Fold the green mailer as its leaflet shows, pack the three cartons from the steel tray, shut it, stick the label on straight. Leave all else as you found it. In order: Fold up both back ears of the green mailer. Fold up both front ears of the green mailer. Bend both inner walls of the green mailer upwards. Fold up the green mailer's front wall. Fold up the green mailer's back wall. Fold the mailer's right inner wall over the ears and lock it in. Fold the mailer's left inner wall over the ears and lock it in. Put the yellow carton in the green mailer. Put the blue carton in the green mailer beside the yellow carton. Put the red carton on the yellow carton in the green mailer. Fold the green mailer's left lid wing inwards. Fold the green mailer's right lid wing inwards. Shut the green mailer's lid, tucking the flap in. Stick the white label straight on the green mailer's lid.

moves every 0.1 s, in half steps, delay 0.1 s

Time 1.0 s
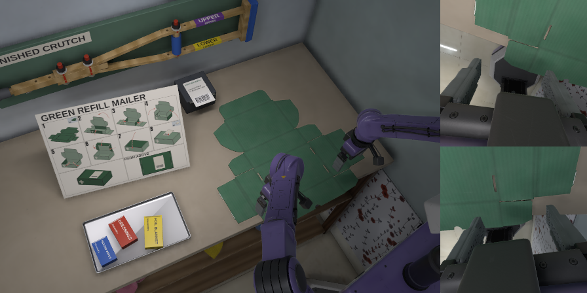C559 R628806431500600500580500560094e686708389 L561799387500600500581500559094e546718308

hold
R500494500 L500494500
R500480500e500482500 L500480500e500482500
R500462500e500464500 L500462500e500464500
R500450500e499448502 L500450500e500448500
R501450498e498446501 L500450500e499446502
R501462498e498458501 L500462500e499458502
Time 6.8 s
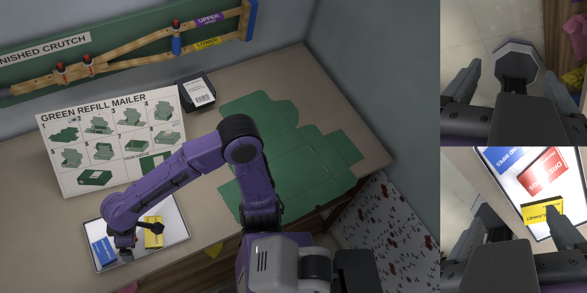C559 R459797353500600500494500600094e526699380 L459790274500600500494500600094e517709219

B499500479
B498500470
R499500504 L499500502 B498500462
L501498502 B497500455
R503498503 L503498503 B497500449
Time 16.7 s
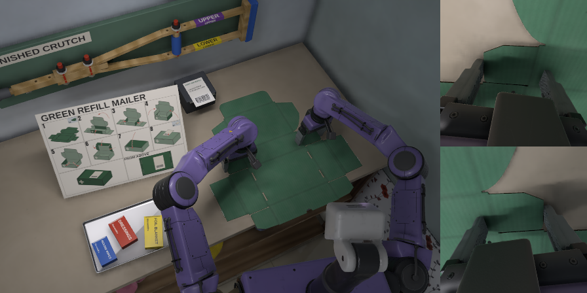C559 R602826462496600498589504545087e648747395 L536826434504600502594496534087e487746367

R455498420499534502500 L444498506501536498500
R457498422499532504500 L449498503501536498500
R461498428499528504500 L458498502501532498500
R466498440497522503500 L466498502501526496500
R475498459497514503500 L481498501501518498500
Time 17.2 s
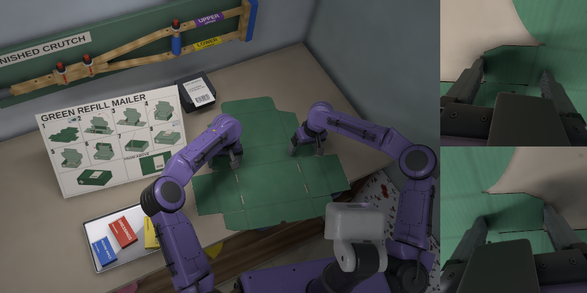C559 R595826448496600500597504525087e650738391 L524826435504600500599496512087e481748365

R482498476 L491500502
hold
hold
R493498496499500502500
hold
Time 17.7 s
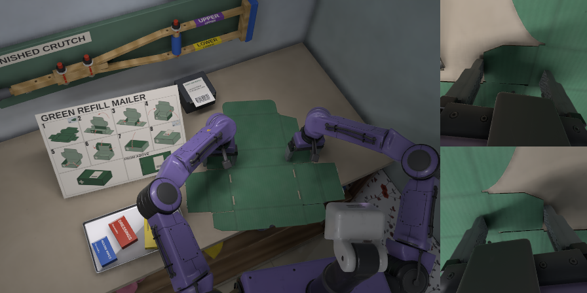C559 R593826444496600499598504520087e650737390 L522826435504600500600496507087e480749364

hold
R494498500515500505500 L506498500515500498500
R494496500531500509500e529476480 L508496500532500499500e462484472
R494494500545502511500 L509494498546500499500e449476460
R492492500548504512500 L508492500551498498500e450476458
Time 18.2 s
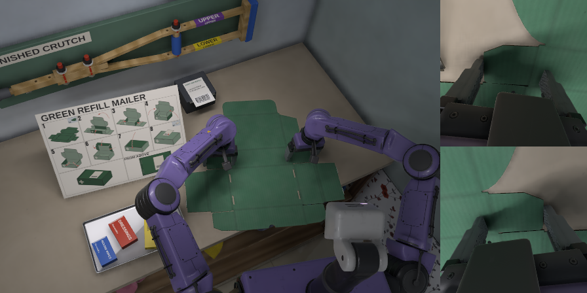C559 R593826444495600508598504519087e652734388 L522826435503600509600496507087e476747361

R491490503538514513500 L509490505541486496500e467478469
R489486507521524515500 L509486511524476490500
R488480507497522518500 L511478512501478484500
R486474504475512520500 L514472508482488476500
R482466499463502525500 L518464503470498468500
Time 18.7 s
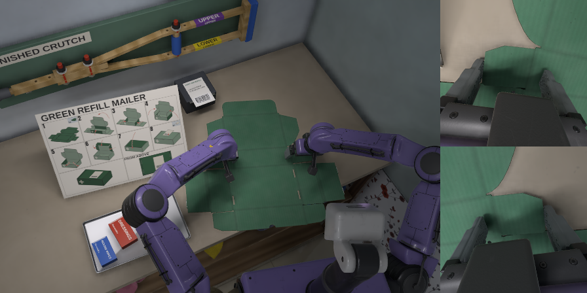C559 R592824445490596525599508510087e655730385 L522824436504596527598491517087e472744358

R476458497458494529500 L527458502467506463500
R463448491461490532500 L539450501470512460500
R449442489466486531497 L554444502477516460497
R431448486477486529500e495528515 L572450503485514466500e519520520
R415464485485488523476e478520518 L588466506492512472476
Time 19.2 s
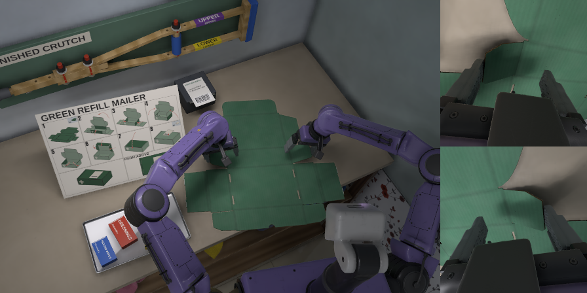C559 R588814444475597501596525510086e658736387 L526814436524597508596475515085e474747360

R414498489494494513500e463516520 L584500511496506486500
R421522491499498504472 L578522511499502496472
R432548490501500496500 L569550506499500504500
R446564492502500494500 L557562507500500506500
R464554495 L538552505
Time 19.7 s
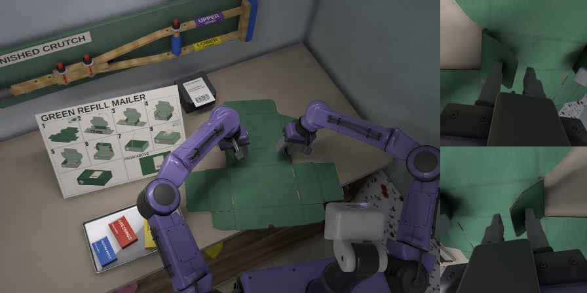C559 R573816442469595496594531512035e649739392 L542816438531595504594469513034e482750366

R480534496
hold
R497502497500500500495 L502504499502500501496
hold
R500500500
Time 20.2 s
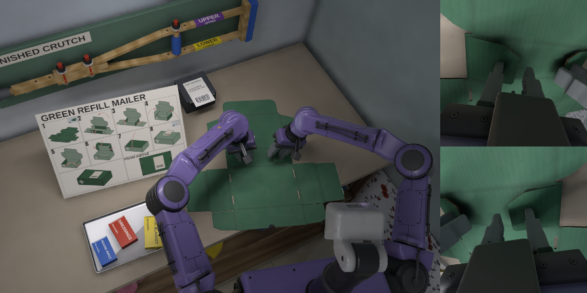C559 R570821441471596496595529512030e646740393 L545821438529596504595471513030e485751367

hold
R500494500500500500509 L500492500500500500508
R502460501499500496500 L498458499499500504500
R504420499501500490515e496462484 L495420496498500508512e509462492
R514394488502500486500 L488394484498500514500e505444485
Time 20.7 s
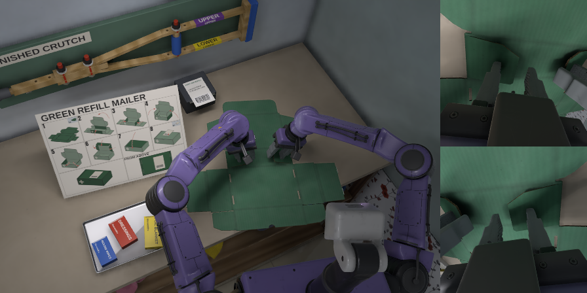C559 R570819442472596496595529512050e646738392 L545819438528596504595472513050e485749367

R528394471503500482514 L480396463497500518514e493438475
R549428442502500480500 L466428431497500522500
R568466418503500478508 L456466403497500524508
R578498400503500478500 L449498384497500522500
R581516391501502482505e569458445 L448516374497498518505e430464435
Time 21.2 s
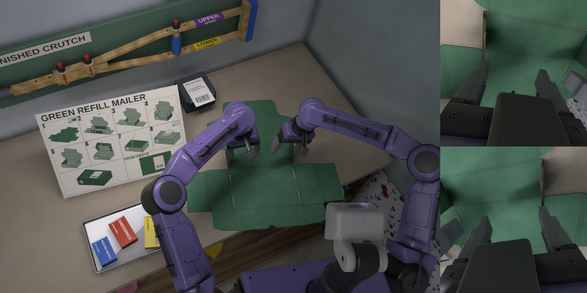C559 R577804433484599498598516513072e651726383 L540804428516599503598484513072e480737359

R578528386500504485500e572470447 L452528369497496511500e426478432
R577534383499506489504e574478447 L456534370497494510504e427488430
R573538382498506491500e571482446 L460538369496494505500e431492429
R573540382498508493505e569486445 L460540369496492505505e436496429
R571540381499508496500e567490445 L461540367496492505500e438500427
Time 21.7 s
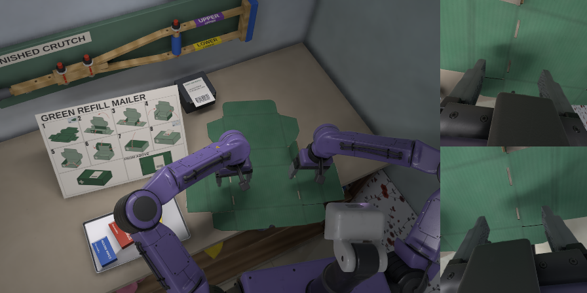C559 R592809412492600500599508510086e665721373 L531809404508600502598492516086e466733345

R567538387499508496500e562494446 L463538374498492506500e444506431
R548528416e544498459 L474528407e459506448
R528516450499502498500
hold
R504504495
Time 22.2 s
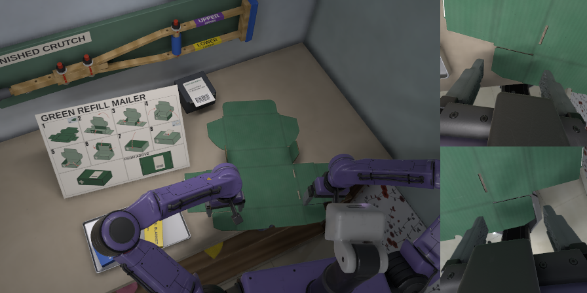C559 R602814395494600500600506506086e674720365 L525814385505600502598495520086e458734336

hold
hold
R499536498 L502536499
R497568497 L506568502500502500500
R495576496500502500500e471516541 L508578502
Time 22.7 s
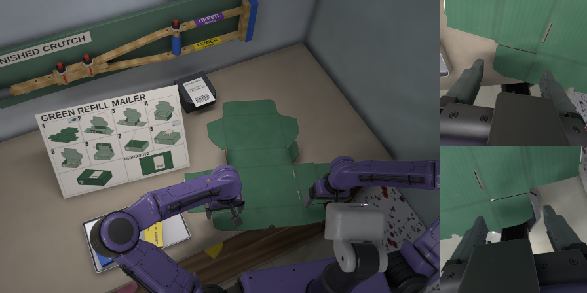C559 R603817394495600500600505506086e672720367 L525817384505600501598495520086e459735338

R492560498 L507560504
R490532497 L510532501
R487514496500500500500 L515512500
R484504497 L516504501500500500500e508504515
R484500499 L516502503
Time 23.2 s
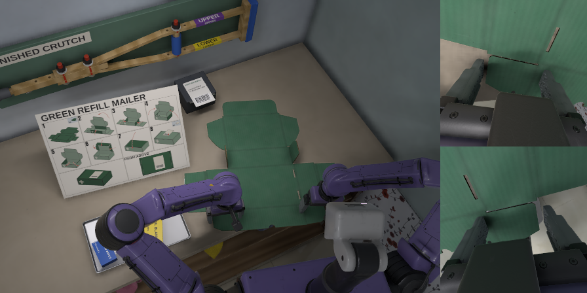C559 R601826394495600500600505505086e668722372 L527826385505600501598495519086e461737342

R487500500 L512500502
R490498499498500501500 L508500500498500499500
R492496498485500502500 L508498500485500495500
R492494498468500501500 L508496500469500491500
R492494500456498499500 L510494501458500487500
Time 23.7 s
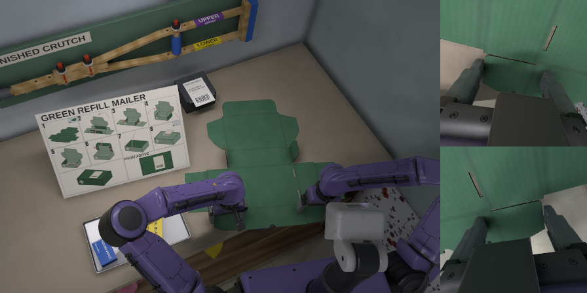C559 R600826394496600496600504506088e666722374 L528826385504600497598496519088e462737345

R490492499452496500500e497544539 L510492501454504486500
R492490493461486505500 L510488495462514487500
R492486485476476510500 L512484489477524485500e498522512
R490478484499478518500 L514478489503522482500
R486470490517488526500 L515472492523512478500
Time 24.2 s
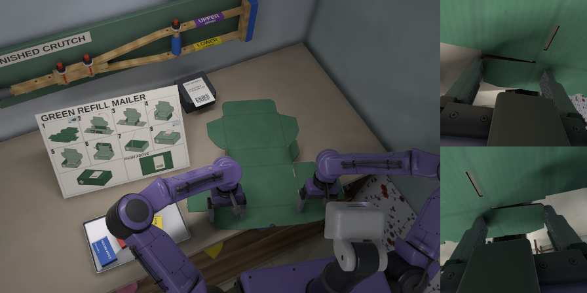C559 R599825393498596472599506513088e667729379 L529825384509596473599494512088e464740348

R483464495528500533500 L520464498537502474500
R476458497532506539500 L525456501542496471500
R463450497530510540500 L538448505538490470500
R447444497524514539496e556514454 L552442509533486468496
R427448493515514534500 L572450511521486471500
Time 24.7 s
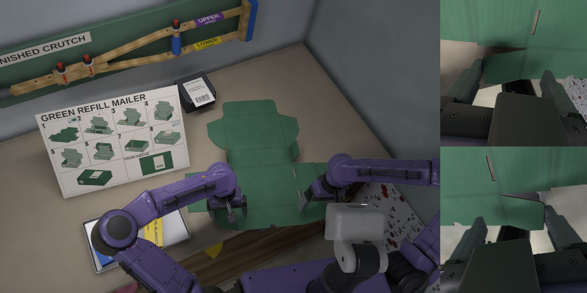C559 R597817393480598490596521516088e680728368 L531817384521598496597479509088e455740336

R413466491504510528476 L586466513512490474500
R412498492499504516500 L585500515505496485478e532494545
R423524493499502504472 L578522513501498496460e544492561
R433550492501500498500 L567550508499500502472
R444564492502500494500 L555564506499500504500
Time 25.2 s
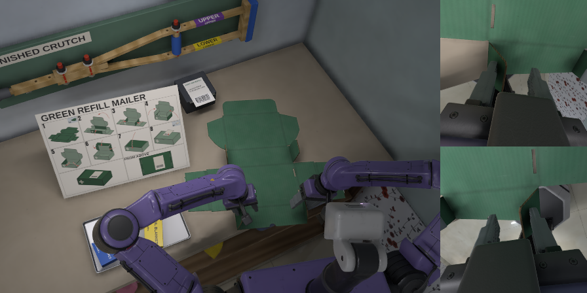C559 R582814391469595496594531512035e670725373 L546814387531595504594469512035e461739344

R462552495e438498538 L536552505499500504500
Re466502521 L520532502
R494512498
R501502498500500500495 L502502499502500501495
hold
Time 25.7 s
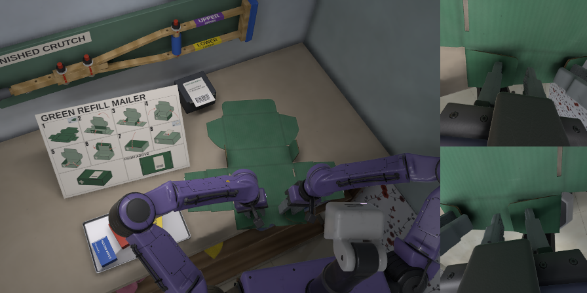C559 R576821390471596496595529512031e662724378 L552821387529596503595471512030e466739350

R500494500500500500509 L498494499500500500508
R501462502501500496500 L498462499499500504500
R503424503502500492511 L496424501500500508517e506464481
R511396512502500488500 L487396509498500512500e509452476
R520394523503500484513 L473394519497500516513e509454476
